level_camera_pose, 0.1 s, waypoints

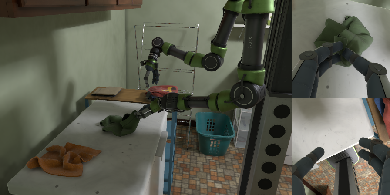R 38 464 1451, 0 100 -1, 58 0 82, 60, tips 0 -39 145, 12 38 146, -12 38 147. L -34 544 1170, -82 55 18, 16 -8 98, 0, tips 0 9 146, 12 -5 147, -12 -5 147. Base. Camera 1496, 1 36 93, 100 -2 0
R509616613500600499558500582060t500500500i500500500m500500500 L491636543418555518516492598000t500500500i500500500m500500500 B500500500

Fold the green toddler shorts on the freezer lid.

Rm500500499 L498642541421559517515493599000t500477488i500519491m500517491
